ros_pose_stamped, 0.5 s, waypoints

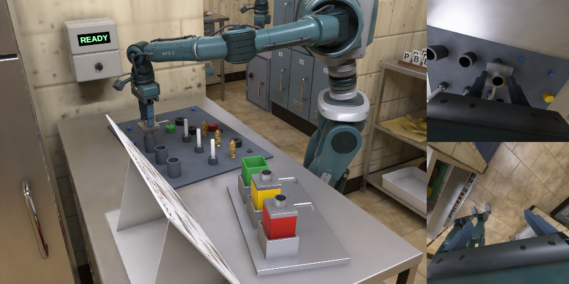R 332 -380 1088, 0 0 -100, 0 -100 0, 110. L 580 395 1000, 0 -1 -100, 69 -72 1, 46. Base. Camera 102 1427 1475, 22 -87 -45, -97 -24 -2
right_pose: {position: {x: 0.3323, y: -0.3797, z: 1.0883}, orientation: {x: 1.000, y: 0.000, z: 0.000, w: 0.000}}
right_gripper: {position: 0.1100}
left_pose: {position: {x: 0.5797, y: 0.3954, z: 1.0001}, orientation: {x: 0.928, y: 0.374, z: 0.000, w: 0.005}}
left_gripper: {position: 0.0456}
base: {forward: 0.0000, left: 0.0000, turn_left: 0.000}

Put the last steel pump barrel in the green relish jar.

right_pose: {position: {x: 0.3320, y: -0.3797, z: 1.0880}, orientation: {x: 1.000, y: 0.000, z: 0.000, w: 0.000}}
left_pose: {position: {x: 0.5790, y: 0.3952, z: 0.9960}, orientation: {x: 0.929, y: 0.370, z: 0.004, w: 0.003}}
left_gripper: {position: 0.0226}
base: {forward: -0.0002, left: 0.0001, turn_left: 0.000}
